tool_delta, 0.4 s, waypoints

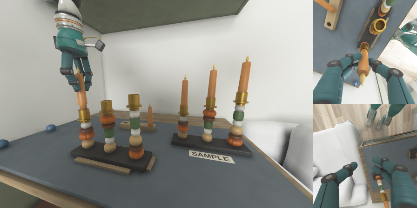R 254 -49 56, 1 100 0, -91 1 42, 34, tips 0 -26 146, 12 25 147, -12 25 147. L -234 7 322, 0 100 3, 15 3 -99, 11, tips 0 14 145, 12 -15 146, -12 -14 146. Base. Head 46 11. Camera 245, 0 19 98, 100 0 0

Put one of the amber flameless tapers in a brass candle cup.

R500500500500500500499t500501500i500500500m500500500 L500500511500500500489t500482491i500516493m500514494 B500500500
